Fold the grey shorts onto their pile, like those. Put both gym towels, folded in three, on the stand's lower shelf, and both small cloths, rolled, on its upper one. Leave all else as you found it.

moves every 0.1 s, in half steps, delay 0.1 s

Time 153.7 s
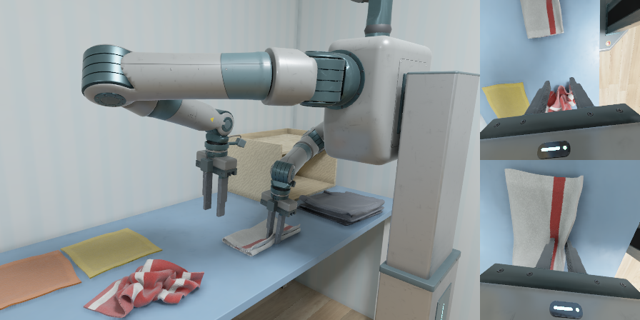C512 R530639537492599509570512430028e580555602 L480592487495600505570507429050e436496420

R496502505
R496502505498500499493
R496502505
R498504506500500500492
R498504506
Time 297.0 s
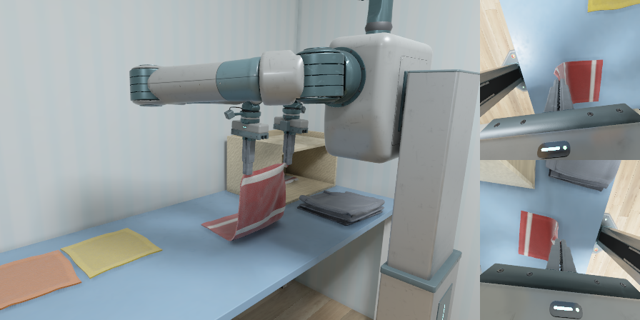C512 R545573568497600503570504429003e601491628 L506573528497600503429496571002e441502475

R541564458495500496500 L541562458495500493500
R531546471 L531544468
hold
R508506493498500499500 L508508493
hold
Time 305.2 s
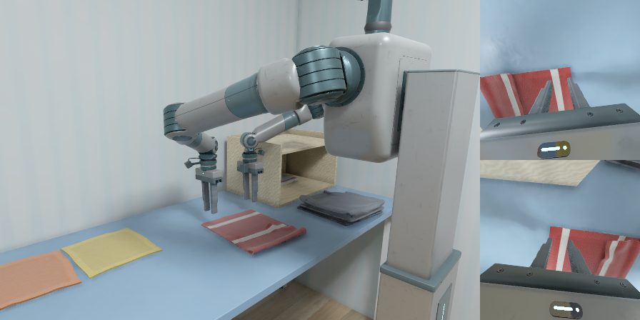C512 R512625608504600494564493423040e585519620 L470625572505600495436507576040e457526497

hold
R500506500 L500504500
R496518502 L498516506
R493528505 L497528507
R492534507 L494534511
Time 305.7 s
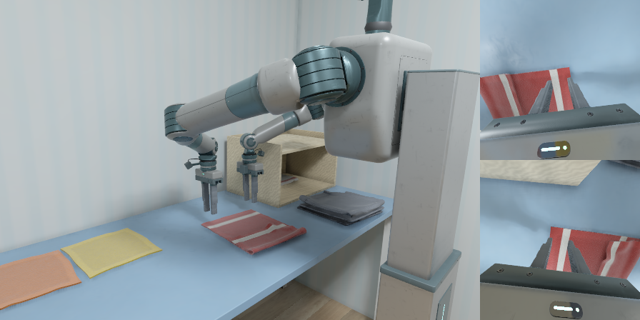C512 R511627608504600495564493423040e585520620 L470627573505600495436507576040e457526497

R492536507 L495536509
R493538505 L497538507
R493538505 L498538506
R496538505e479526481 L496538505
R499532502 L498532503
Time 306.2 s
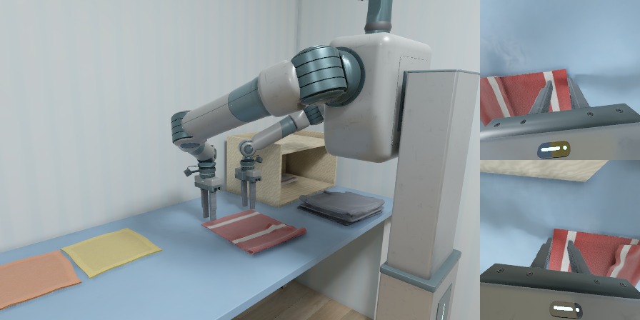C512 R510635610504600494564493423040e582526617 L469635575505600495436507576040e462532500

L499518502
hold
R501500498
hold
hold
hold
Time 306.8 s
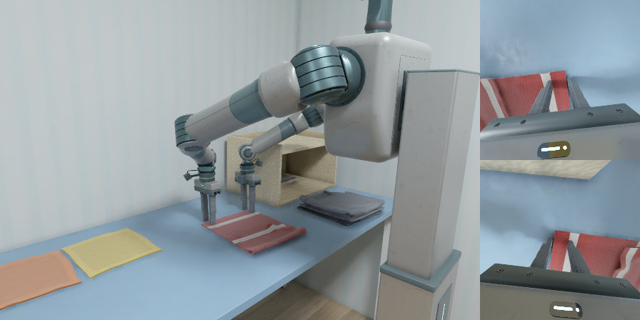C512 R510638610504600495564493423040e581528615 L468638576505600495436507576040e464534502

R500500497 L502500497
R500502497 L502502497
R501504498 L502504497
R501504498 L500506497
R502504497 L500506497
R502504497 L501506498
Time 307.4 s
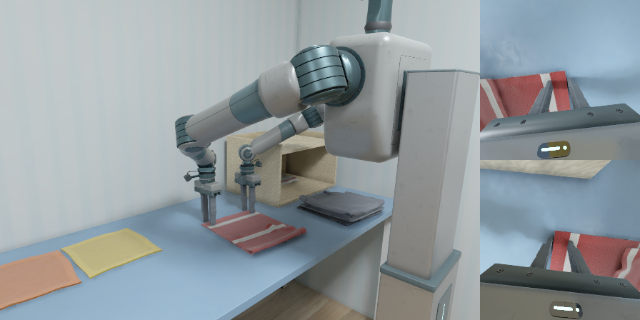C512 R509639610504600495564493423040e580528615 L468639576505600495436507576040e464535502

R502504497 L502504497
R501504498 L502504497
R501504498
hold
hold
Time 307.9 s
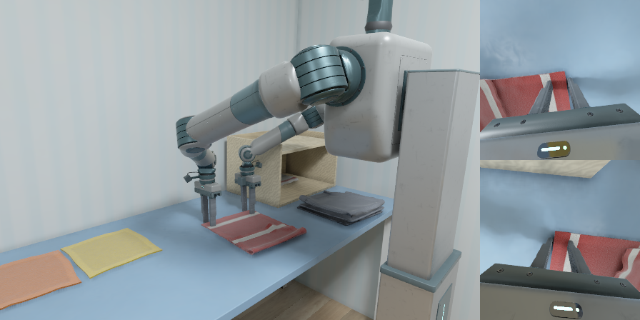C512 R509640610504600495564493423040e580529615 L468640576505600495436507576040e465536502

R502504497500500500494 L502502497500500500494
hold
R504502495500500500494 L504504495500500500495
R505502494 L505502494
R506502492500500500495 L506502492500500500494
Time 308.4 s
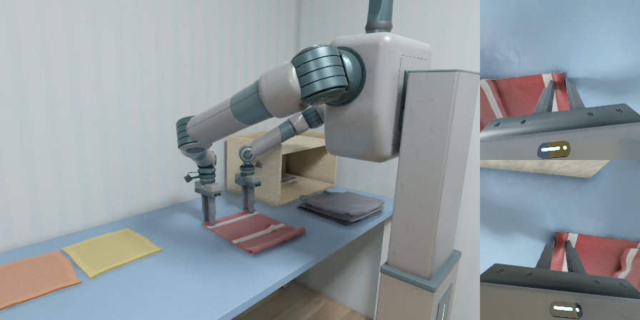C512 R510640610504600495564493423028e580529615 L469640575505600495436507576028e465536502

R506502492 L505502491
R506504492500500500494 L505502491500500500495
R506502492 L505502491
R506502492500500500495 L505504491500500500494
R507502491 L505502491
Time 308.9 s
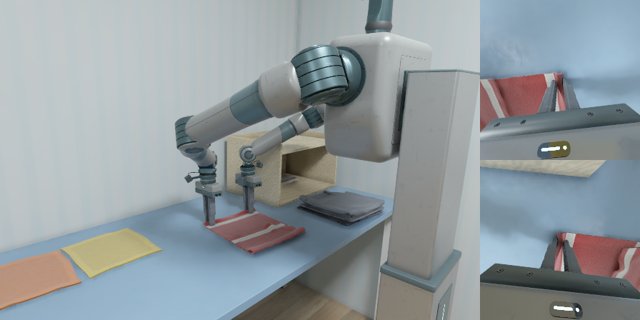C512 R510640609504600494564493423011e581529615 L470640574505600495436507576011e464536501

R507504491500500500496 L505504491500500500497
R507502491 L507502491
R508502493 L507504491500500500495
R508502493 L507502491
R508502493 L507502491
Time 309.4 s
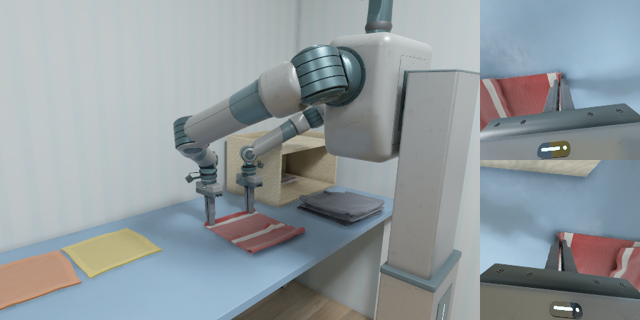C512 R511640608504600495564493424006e582529615 L470640574505600495436507576004e463536500

hold
L503504493
R504504495
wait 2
R514482486505500504500 L512482484505500504500
R524462476508500506500 L521462473507500508500
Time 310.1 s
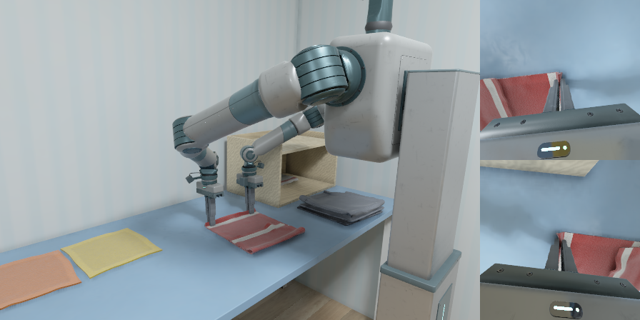C512 R512640608504600495564493423006e582529616 L471640573505600495436507576004e463536499

R531442468511500509500 L527444466510502510500
R533434462513500510500 L531434461511502509500
R535436459511500509500 L532436459511502509500
R538440459511500509500 L535440456511500509500
R538444456509500507500 L536444455509500507500
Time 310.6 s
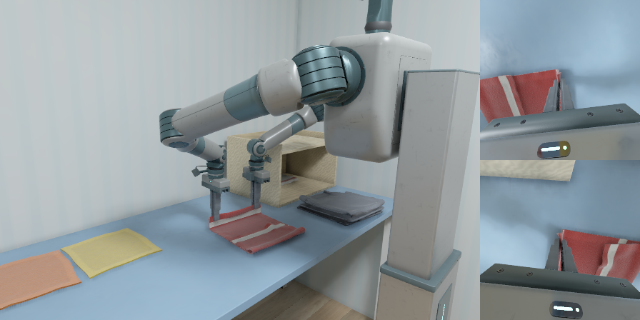C512 R517630602498600502564503423006e590521621 L476630567498600502436498577004e454529491

R539448454509500507500e523470516 L539446454509500507500e472470468
R540450453509500507500 L540450453509500507500e475472470
R543452450509500507500 L540452450509500507500
R544458448509500507500 L542458447511500509500
R547468445511500509500 L547468445511500509500
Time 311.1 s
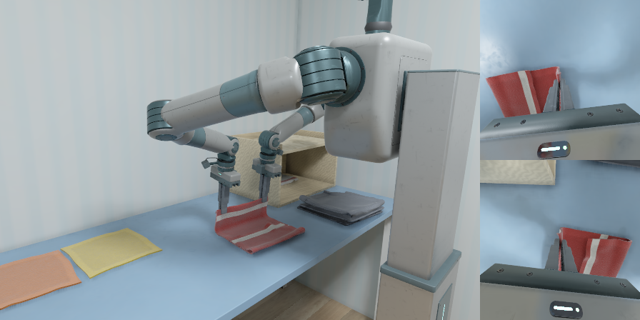C512 R525619593492599509564512424006e596515625 L483619558493599509436489576004e448523483

R547480441511500509500 L549480442511500512500
R549492439513500510500 L549492442513500510500
R549502442513500510500 L550502440513500510500
R549510442513500510500 L547510441514500511500
R547516441513500510500e494548485 L549518442514500511500
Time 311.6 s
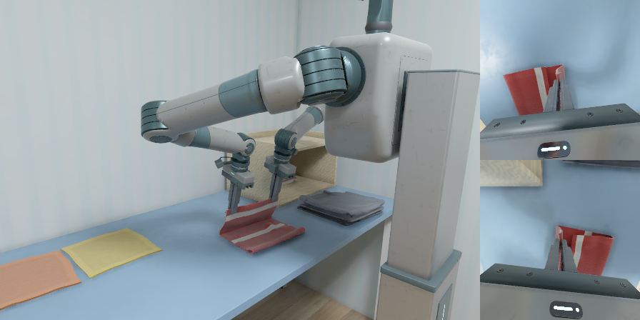C512 R535616581486597518563523425006e599518625 L493616546486597517438478575004e446525477

R546522442513500510500e489554481 L548524443514500511500
R545530444513500510500e487560477 L545530447513500510500
R542536447514500511500e490568474 L545534447511500512500
R543538450514500511500e492574468 L543536450513500513500
R543540450514500511500e492578465 L543538450513500513500
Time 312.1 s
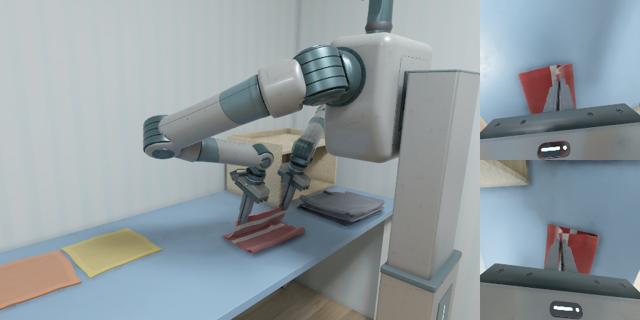C512 R544621570479594526560534428006e598530621 L502621535478594526440466572004e448535473

R544538448514500511500e494580462 L543540450514500511500
R544538448513500510500e495580458 L544538448514500511500
R542536447514500511500e496582453 L542538447514500511500
R540534450513500510500e496576453 L543534450514500511500
R530524462509500507500e497554465 L530524465511500509500
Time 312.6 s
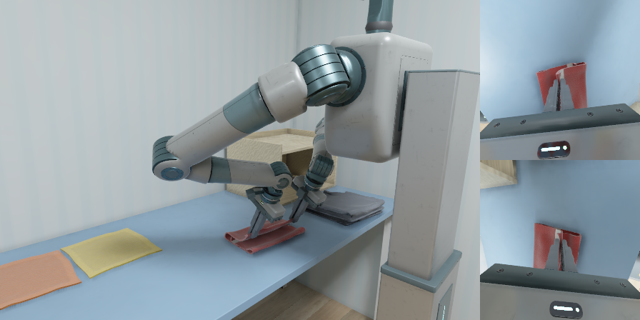C512 R553629560471589535557545432006e597546613 L511629525471589534443455569004e455549471

Re499526482 L518512481
R506504492
hold
hold
hold
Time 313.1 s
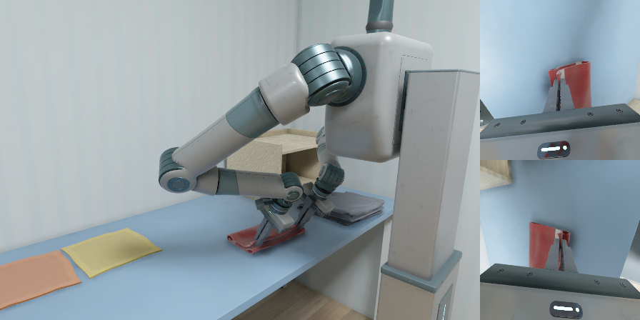C512 R556632555468587539556550434006e596553608 L515632520468587538445450567004e459555469

hold
hold
R503500500
hold
R503500500
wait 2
R504498495498500499504 L501500496498500499510
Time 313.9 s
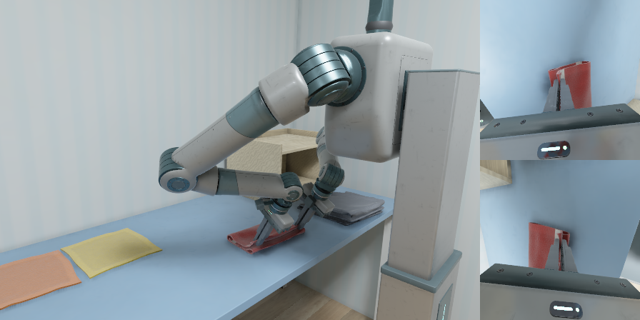C512 R556633555469587539556550434006e597553608 L515632520468587538445450567004e459555469

R505500494498500499515 L503500493497500498516
R507500491497500498500 L507500491497500498500
R510500487495500496503 L510498487495500496504
R515498481491500493500 L517498482491500493500
R522496476484500488503 L522496476484500488500
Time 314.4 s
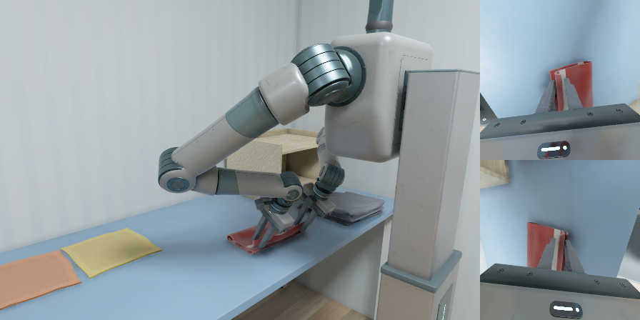C512 R557633554470588537557548433024e597554608 L516633519469588536444452568024e458555469

R525494472480500484500e505480517 L525494472480500484500e488482506
R526492467478500483506e503476518 L526492467478500483509e486478504
R524488470478500483500e502474517 L524488470479500481500e483476505
R520482475480500484511 L520482475481500482511
R515476484481500485500 L517476482483500486500
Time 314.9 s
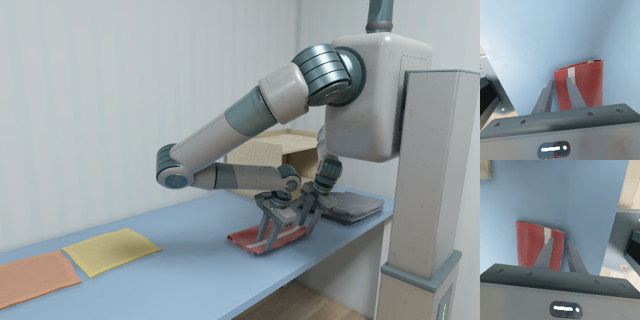C512 R562632549479595525561533428033e598551611 L520632514479595525440468573033e456552469

R509470489484500488507 L510470490484500488507
R498470496486500489500 L506470502486500489500
R488474498490500490500 L501474511487500490500
R476480504492500491500 L501480524491500493500
R468488505492500494503 L499490533492500494503
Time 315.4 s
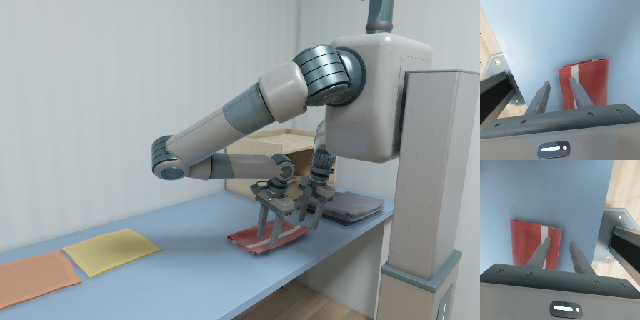C512 R563627547488598514563519425051e598544615 L522626512488598514437482576051e453547471

R464494507494500495500 L498494537494500495500
R465498505494500495500 L498498537495500496500
R475498506 L500498526497500498500
L500498513
R496498499 L502498504
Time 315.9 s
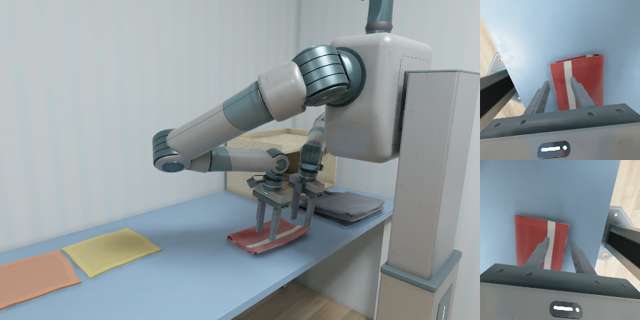C512 R556625548493599510564512424054e595539616 L522625519491599509437488576054e453543476

hold
hold
hold
R501512498500500500503 L500512500500500500504
R500524500500500500504 L500524500500500500507
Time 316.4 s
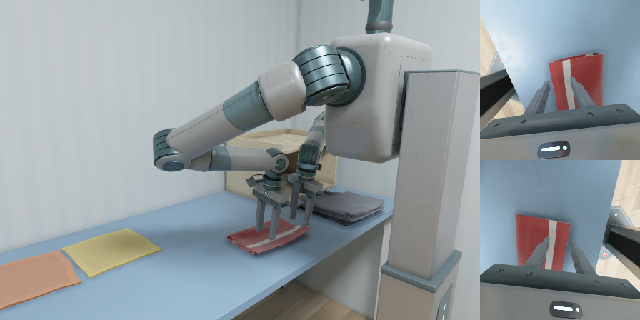C512 R555625548493599510564512424056e594539616 L522625520492599509437488576054e453543476

R502534501 L500534500
R500536503e505512494 L500536500
R500538503e505512494 L500538500
R500538500e503514493 L500538500
R501538498e505518494 L498538499
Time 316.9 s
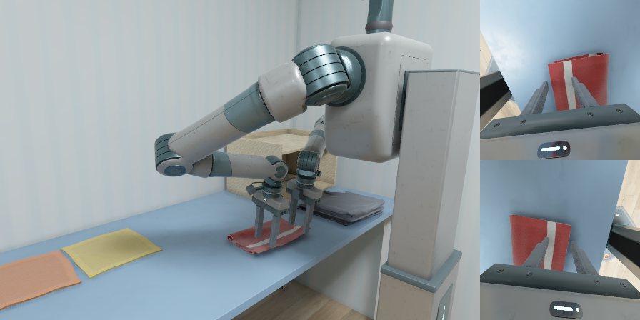C512 R555632549493599510564512424058e595542615 L522632521492599509437488576061e455546475

R498536499e505516494 L500536500
R500524500e504512495 L501524498
R501512498e502506497 L501512498
Re500502500
R501500498
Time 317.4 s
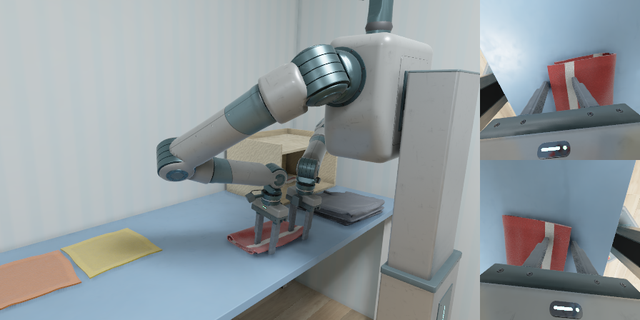C512 R555638549493599509564512424058e596545614 L521638521492599509437488576061e456549474

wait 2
R501500498
R501502498 L500502500
L500504500
R501502498
R501502498 L501504498
hold
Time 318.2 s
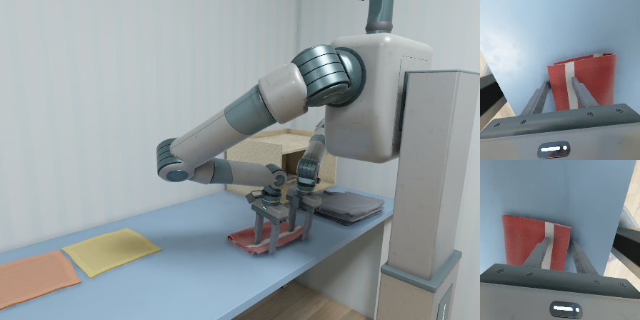C512 R555639549493599510564512424058e596545614 L521639521492599509437488576061e456550474

R501502498
L501502498
R500502500
R500502500 L500504500
hold
R501502498 L501502498
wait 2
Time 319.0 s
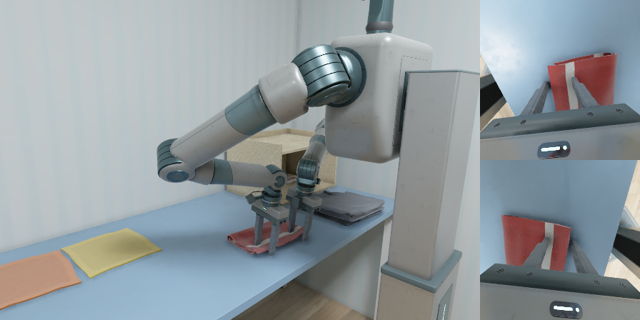C512 R555639549493599510564512424058e596545614 L521639521492599509437488576061e456550474

R500502500500500500494 L500502500500500500493
R499502502 L499502502
R499502502500500500493 L499502502498500499493
R498502503 L498502503
R498502503498500499493 L498502503498500499493
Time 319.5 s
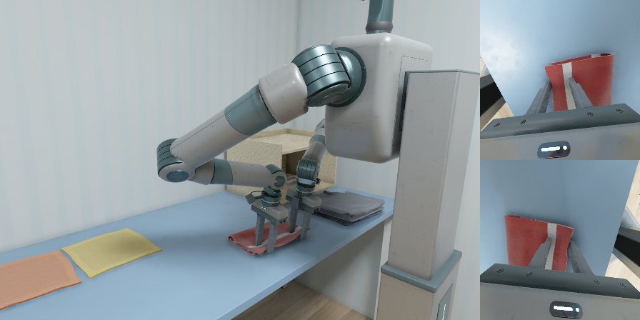C512 R555639549492599510564513424045e596546614 L521639521492599509437487576047e456550474

R496502505 L495502503
R498502503498500499494 L495504503500500500493
R496502505 L495504503
R496504505500500500493 L495502503500500500493
L495502503
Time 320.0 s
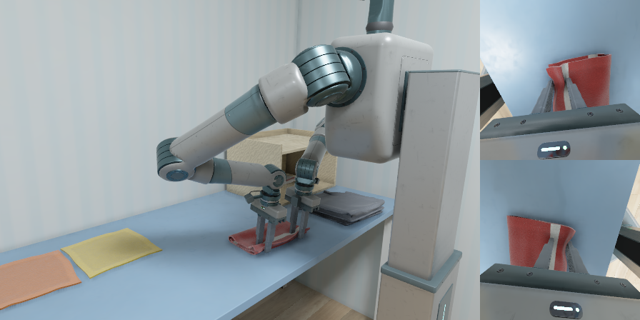C512 R554639550492599510564512424025e596545614 L520639522492599510437487576027e456549474

R498502506500502500494 L495504503498500499493
R498502506 L495504503
R498504506500500500493 L495504503498500499493
R497504507500500500500 L495502503
R497502507500500500493 L495504503500500500494
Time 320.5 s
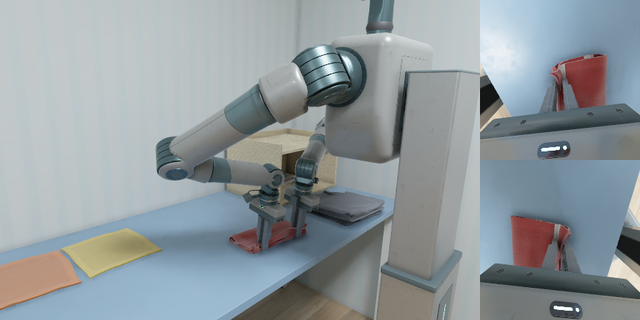C512 R553639551492599510564512424015e596544614 L519639523492599509437488577014e456549474

R497502507 L495504503
R497504507501500498495 L495504503500500500495
R497504507501500498495 L493502505499498502495
R497504507
hold
